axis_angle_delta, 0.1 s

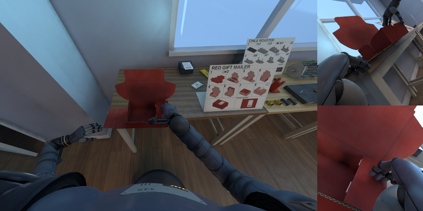R 459 14 879, 21 23 -95, 97 9 23, 86, tips 15 -4 124, 21 97 125, 4 97 125, -12 97 122, -27 97 106. L 361 424 756, 42 -63 -65, -35 55 -76, 90, tips 15 6 124, 21 -99 126, 4 -100 126, -13 -100 122, -28 -99 105. Base. Head 5 52. Camera 123 8 1404, 62 5 -79, 9 -100 0

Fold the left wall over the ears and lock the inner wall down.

right position: -0.3 -0.2 -1.5; rotation: -0.03 1.00 0.01 3.4; gripper: 7.1; thumb: 0.0 -0.1 0.0; index: 0.0 0.0 0.0; middle: -0.1 -1.4 0.0; ring: -0.1 0.1 0.1; little: 0.0 0.1 0.0
left position: 0.6 -1.7 -0.3; rotation: -0.32 -0.03 -0.95 1.6; gripper: 9.0; thumb: 0.0 0.0 0.0; index: 0.0 0.0 0.0; ring: 0.0 0.1 0.0; little: 0.0 -0.1 0.0
base: 0.0 0.0 0.0
